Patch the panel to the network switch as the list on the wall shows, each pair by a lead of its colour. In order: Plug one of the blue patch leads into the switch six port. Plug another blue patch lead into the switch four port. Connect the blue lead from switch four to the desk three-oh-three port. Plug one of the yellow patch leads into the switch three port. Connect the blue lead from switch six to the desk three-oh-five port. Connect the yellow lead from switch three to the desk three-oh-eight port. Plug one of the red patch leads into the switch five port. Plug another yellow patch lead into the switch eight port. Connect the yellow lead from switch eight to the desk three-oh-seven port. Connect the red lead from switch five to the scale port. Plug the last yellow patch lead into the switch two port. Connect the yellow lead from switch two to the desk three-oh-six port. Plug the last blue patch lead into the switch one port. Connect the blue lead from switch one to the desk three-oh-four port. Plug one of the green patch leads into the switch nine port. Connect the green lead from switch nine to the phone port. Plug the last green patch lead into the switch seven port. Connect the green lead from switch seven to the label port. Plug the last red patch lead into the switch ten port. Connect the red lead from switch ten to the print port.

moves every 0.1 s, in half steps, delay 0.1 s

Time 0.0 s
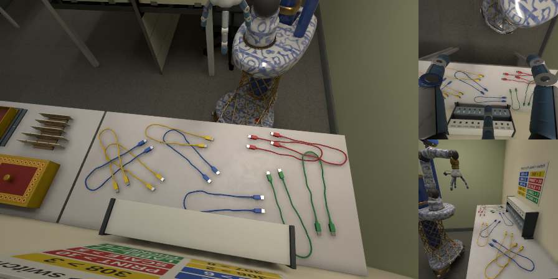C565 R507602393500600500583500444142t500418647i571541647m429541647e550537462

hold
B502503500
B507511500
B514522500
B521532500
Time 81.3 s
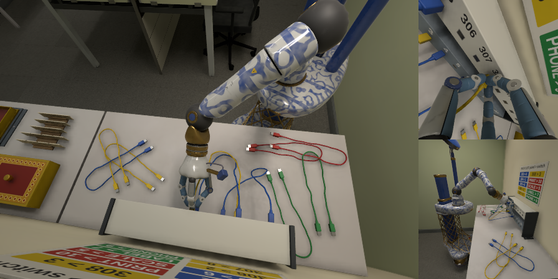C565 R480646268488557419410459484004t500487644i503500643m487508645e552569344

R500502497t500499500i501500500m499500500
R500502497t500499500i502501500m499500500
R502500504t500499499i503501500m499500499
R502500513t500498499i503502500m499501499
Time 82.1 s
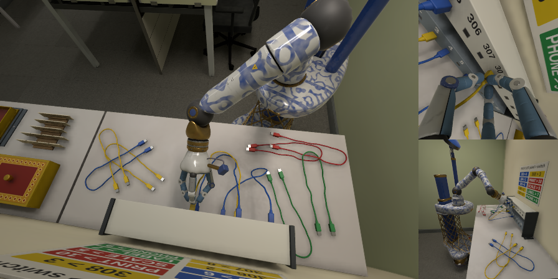C565 R481646272488557419410459484013t500483644i507503643m484510645e553567346

Rt500498502i509506503m500500501
Ri507505502m500500501
R500498503i504503501
R502486513m499500501
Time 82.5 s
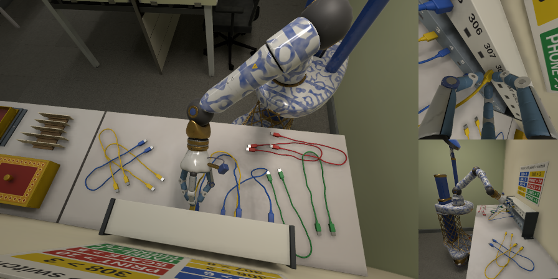C565 R481646272489557419410459484022t500481646i516509646m483510646e553567346

R503472525500502500500
R506464539501508499500t500499500
R511458544501516499500
R524460553503530500500
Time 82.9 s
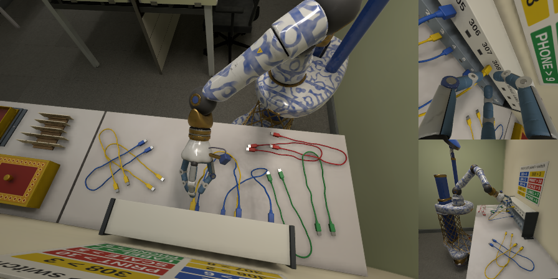C565 R482638280483558420409459489023t500480646i517510646m483510647e558559352

R542468560506542500500e579436565
R565494559506548497500e586444566
R580522555506548497500e586462555
R589542552507546496500e598486531
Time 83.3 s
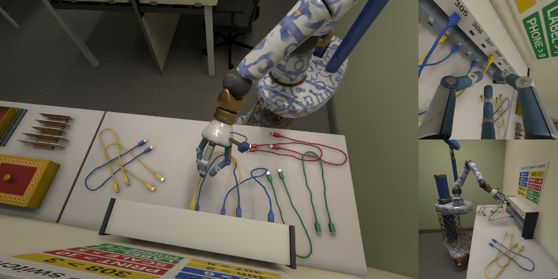C565 R492635292462560430410460515024t500480646i517510646m483510647e571549363

R597550549507544496500e622512506
R600550549507544496500e643532493
R597546549506546497500
R594544546503546497500
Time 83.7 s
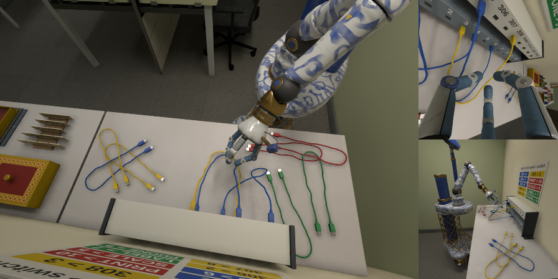C565 R515647305441565451420462546024t500480646i517510646m483510647e605552366

R597546546503546497500
R594546546504544496500
R594546546503546494500
R593546545503546494500
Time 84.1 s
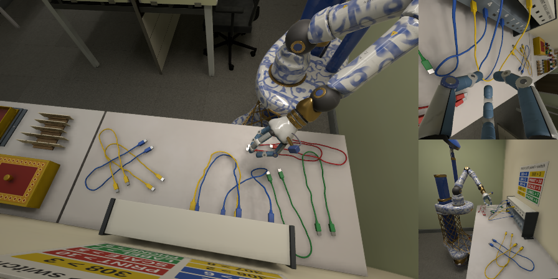C565 R533656315431567471436463567024t500480646i517510646m483510647e625563370

R591550543503546494500e560550530
R576554539503542494500e540544511
R556560531503540494500
R530568521500538494500e523558464
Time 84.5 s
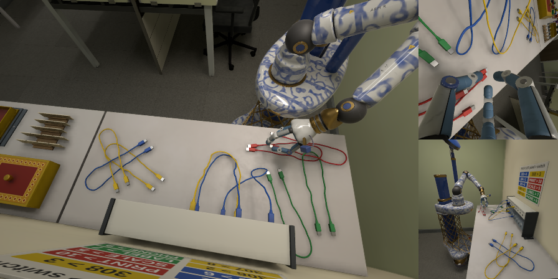C565 R551667325428569495459464584024t500480646i517510646m483510647e639574376

R504570510500532494500e512560447
R494556503501522496500e498542451
R494536500500514497500
R497516500
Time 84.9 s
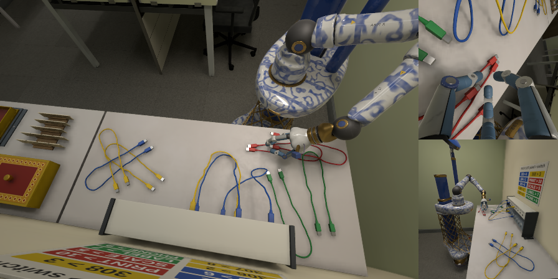C565 R552681327430571511478465591024t500480646i517510646m483510647e642587366

R497504500
hold
hold
R480506498500498486500
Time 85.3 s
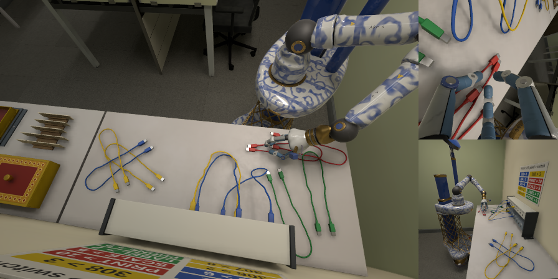C565 R552682327431571511479465591024t500480646i517510646m483510647e642587365

R459514497498498473500
R456518497495498473500
R466518498495498479500
R482518499497498486500
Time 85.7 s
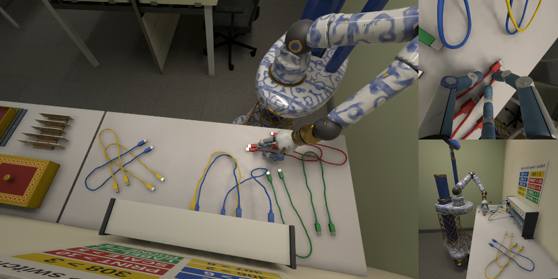C565 R545685327444582509472471592024t500480646i517510646m483510647e629577357

R491520497
R495514485
R497506472
R495504465t500498501
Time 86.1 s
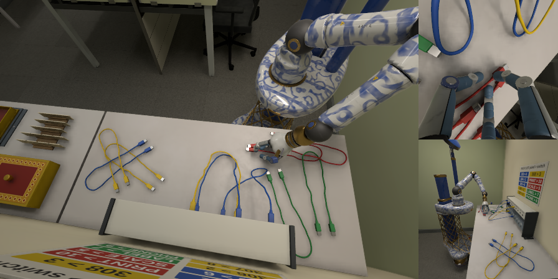C565 R543688324447585508470473592022t500482645i517510646m484511646e622575351

R495502462t500497502
R497490475m498498500
R498480493500498506500t500496502
R507478510503490525500
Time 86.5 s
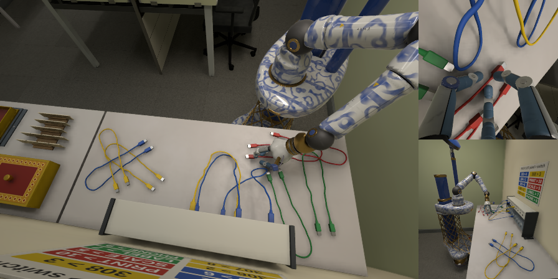C565 R542687318446584507470473591023t500480647i517510646m483510646e622577350

R514482517504484542500t500500499
R516486512502484541500
R509492508501488531500t500501500
R503498506500494517500
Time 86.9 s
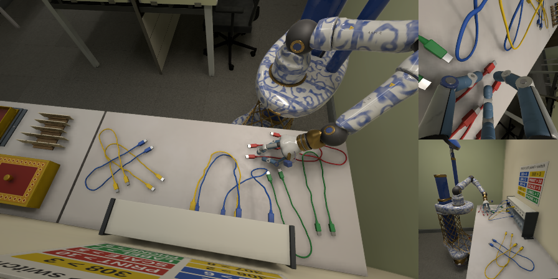C565 R544683321425566502469462587024t500480646i517510646m483509646e642594361

hold
R500500500
hold
R497500500
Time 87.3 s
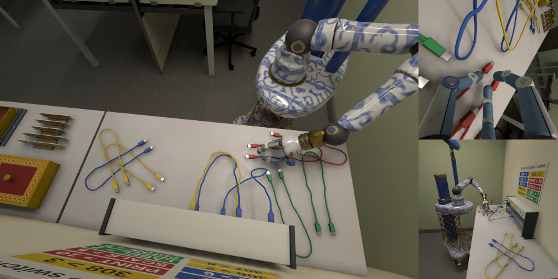C565 R544683321423564502470461587023t500480647i517510646m483509646e644596362

R480506498
R463514495500502500500
R462520497
R473520499
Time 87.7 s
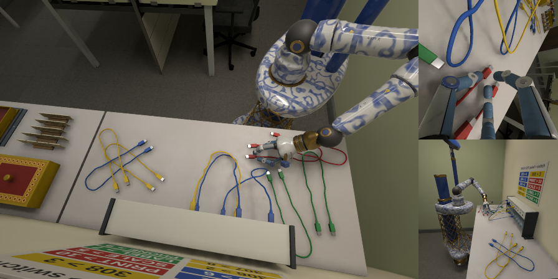C565 R539685321423564502470461587023t500480647i517510646m483509646e642597358

R483518500m500501500
R490518502
R496512502
Rt500500501i498499500m501499501
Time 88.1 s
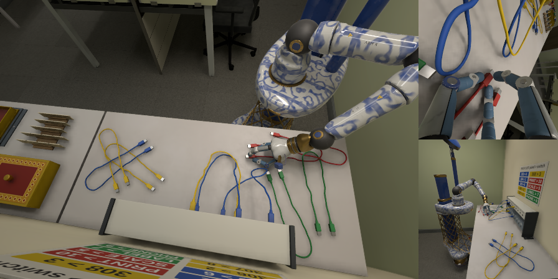C565 R536689320423564502470462587020t500484645i517510646m484511646e639600354

Rt500502501i496498500m502497501
Rm502497501
R497504503500502500500t500496501i496498500m497499500
Rt500495501i496497500
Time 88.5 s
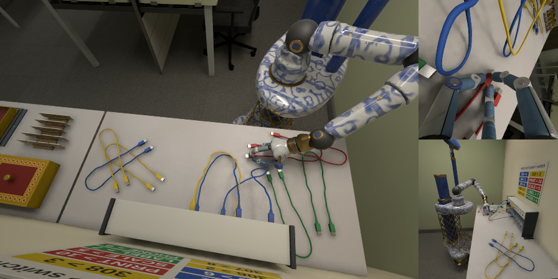C565 R536689321423564502470462588015t500487645i514508646m487511647e639600354

Ri496497500m497499500
Ri496497500
Ri496498500
Ri495498500
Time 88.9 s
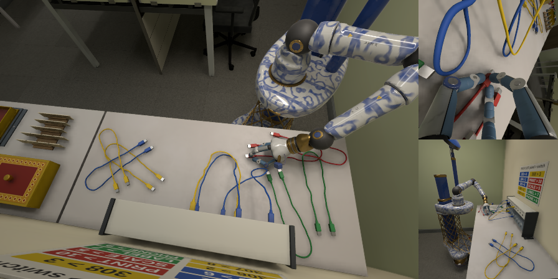C565 R535689321423564502471462588013t500485645i509505647m486511646e639600354

Ri495498500
Rt500498501i497499498m500497499
Rt500502500i493496495m505495497
R499502499
R499496499m505495498
R500486500t500503499i492495495m506495497
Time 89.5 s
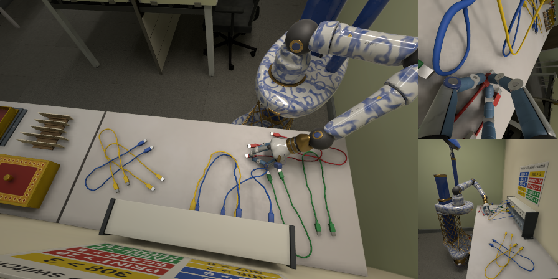C565 R535689321423564503471462588010t500486645i507504646m486510645e639600354

R500476500t500505497m508495496
R500470500t500505498i497498499m507496497
R499474501t500505498i498499500
R500482500m506495497
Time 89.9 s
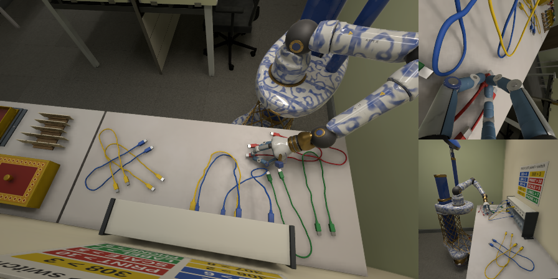C565 R535684321423564502471462588007t500485645i503502644m487509645e639597355

R500490500i498498499
hold
R500500500
hold
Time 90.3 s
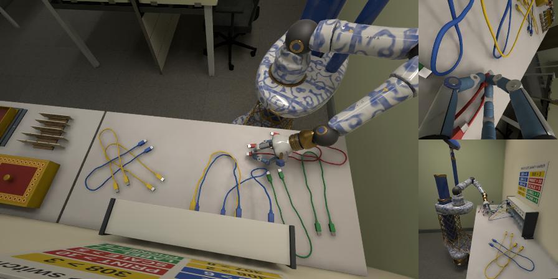C565 R535682321423564503471462588007t500485645i504502645m487509646e639595356

R500498500503498497500t500507497i497498498m507493496
R499484499514496486500t500509495i495496496m510492494
R496468499526494473500t499510495m510491494
R492452500532490464500i494495496m511491493e398378485
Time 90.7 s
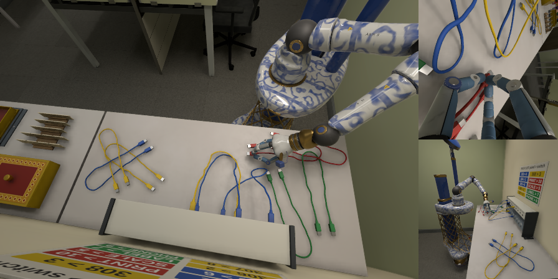C565 R535680321428569506466458584006t500486645i503501645m487508645e636590355

R487436502530486460500t499511494i493495495m513490492e383374501
R479418502525486460500t499513493i491494494m515489490e380382524
R472404503519484463500t499514493i491493494m515488490
R469394506513482463500t499513493
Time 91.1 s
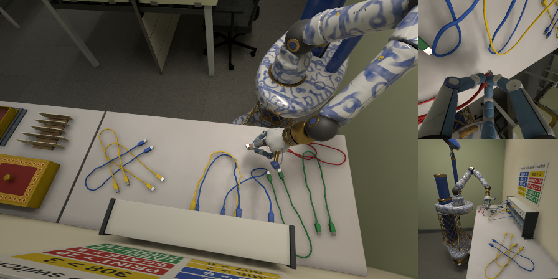C565 R533665321450585515445455570005t500486645i503501644m488508645e612564356

R468390508509482462500t499514493
R469392506505480463500
R469394506499478463500
R469394506495476465500
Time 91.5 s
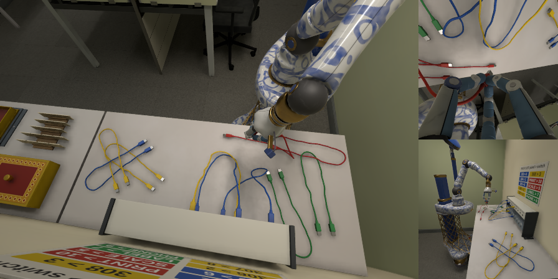C565 R527640322474596514423471557005t500486645i503501645m487508645e589546370

R468396505489474465500
R463400501481470465500t499514492i493493495m515487490
R459414497471466467500
R459444488461462474500
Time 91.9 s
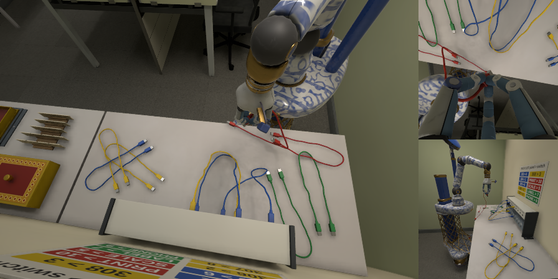C565 R518616323502600495407504537005t500486645i503501645m487508645e573540383

R459480480454462481500
R461522471449464490500
R462558464448468500500t499514492i494494495m515487489
R467582462451474508500t499514491
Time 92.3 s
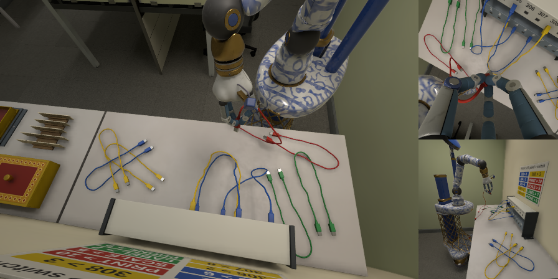C565 R511617317516593466402520508005t500486645i503501645m488508645e568540383

R470598462455480515500t499515491
R472604462458484521500t499515492i495494496m515486489
R475606462459486525500t499514492e461528446
R478602459464490529500t499514492
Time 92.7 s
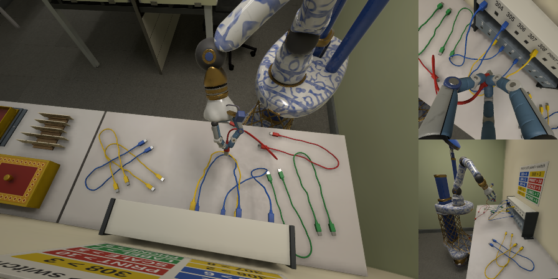C565 R504637308513578439401507487005t500486645i503501645m488508645e561544376

R481592457469494529500t499514492
R484580456474496527500t499515492i496495497
R486568454478496526500t499515492
R489558448481498523500t499514492
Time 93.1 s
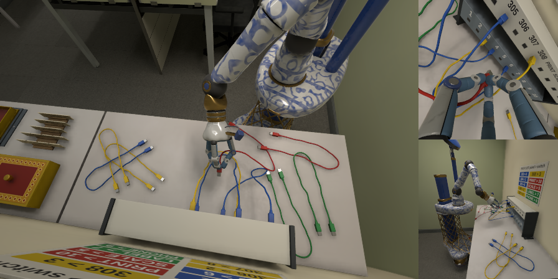C565 R499656296501562422404480483005t500486645i503501645m488508645e549555361

R492552442483500523500t499514492
R495548442486500520500t499515492
R495544442489500517500t499515492
R490542449492502514500t500511495i485492489m516490490e499550452
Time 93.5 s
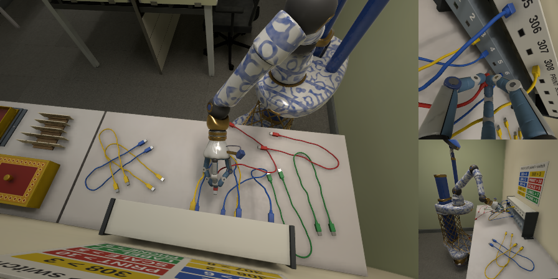C565 R496665283492552415408463485005t500486645i503501645m488508645e546566350

R488540461496502507500e498546459
R488534472
R488526480499500501500
R493516490t500508497i491496494m511493494
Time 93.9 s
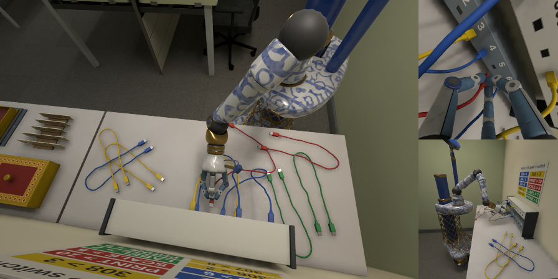C565 R493671277490550414410459487005t500486645i502500644m488508645e545572344

hold
hold
Rt500509496i491495494m512492494
hold
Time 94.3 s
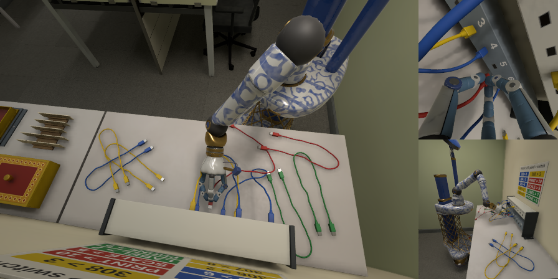C565 R492672276490550414410459487005t500485646i502501644m487508645e544575343

R501500499
R498500490494498500500
R497500483489496500500
R497502480489496500500
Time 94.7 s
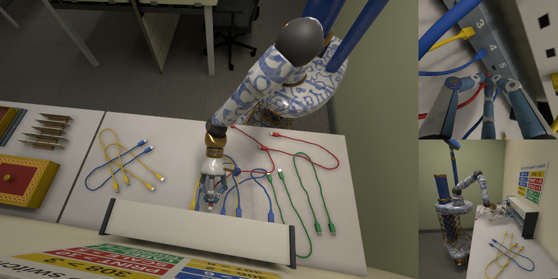C565 R492673274491546412410458487005t500485646i502500644m488508646e543577342

R497500480493498499500
R497500483497498500500
R497498486
R498498490
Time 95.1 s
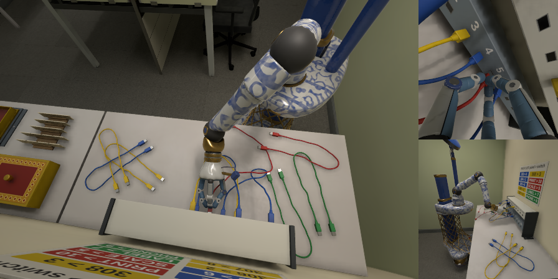C565 R491673271492543410410458487005t500485646i502500644m488508646e541579341

Rt500510495i489495493m513492492
Rt500512494i488494491m515491491
Rt500513494i486493490m517490490
Rt500517491i482490486m521487486
R500502494500502500500t500525484i473485474m530482475
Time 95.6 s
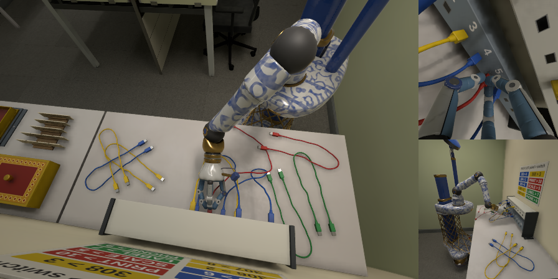C565 R491672270492543410410458487004t500486646i501500644m488508646e541579341

R500502492500504500500t500526483i472484472m532481473
R500504489t500526483i472484472
R498506484
R497510483m532480473
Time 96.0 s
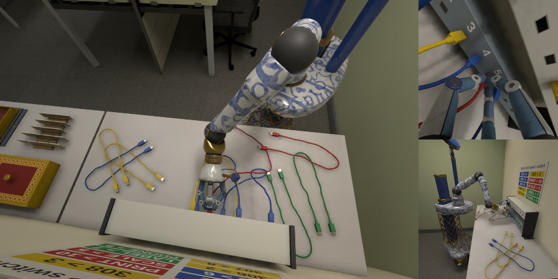C565 R491672269491543410410458489003t500487645i501500644m488508645e542579341

R497512480
R498510484
R500508486
hold
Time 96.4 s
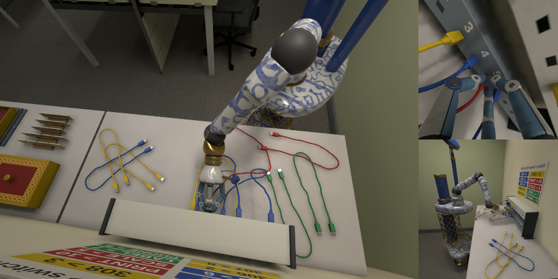C565 R491672268491543410410457489003t500487645i500500643m488508645e542580341

R498510487
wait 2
R500506492t500523486i476486477m529482477
R500502497t500512494i490495491m517489489
R501502499t500499500i509506501m501499499
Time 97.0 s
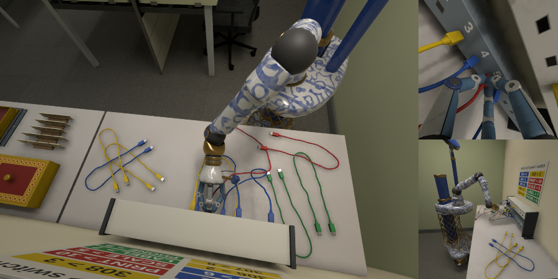C565 R491672268491543410410458489003t500487645i500500643m488508645e542580341

R500500500t500494501i516510503m495502501
R500498503508502500500t500493501i519511504m494502501
R502498510514506500500t500494501i512507503m495501501
R503496514517506500500t500498501i504502501m495501501
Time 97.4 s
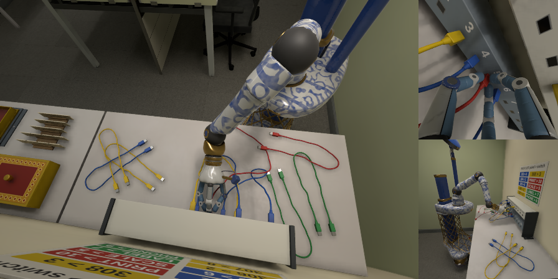C565 R491672268490546412410458488018t500481646i513508646m485509646e543578341

R503496514517504500500m498500500
R502496510511504500500t500501500m501500500
hold
R500500500
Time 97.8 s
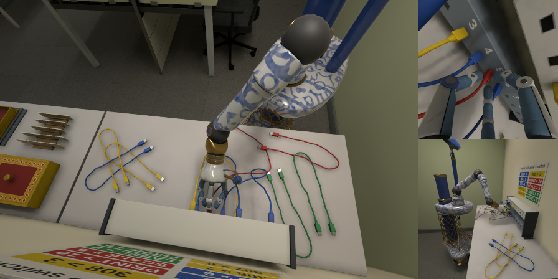C565 R492672271487555417409460487025t500479647i517510647m481510647e547574343

hold
R500498503
R502490516
R503482531
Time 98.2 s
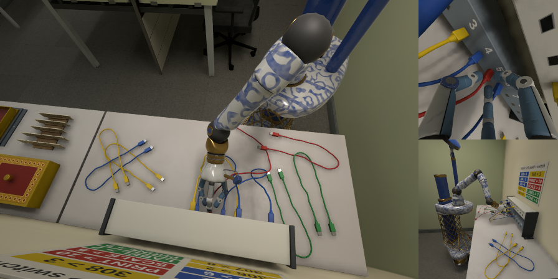C565 R492671272487555418409460487024t500480647i517510646m483510647e547572343

R507474542
R507466548
R508456558
R510448565
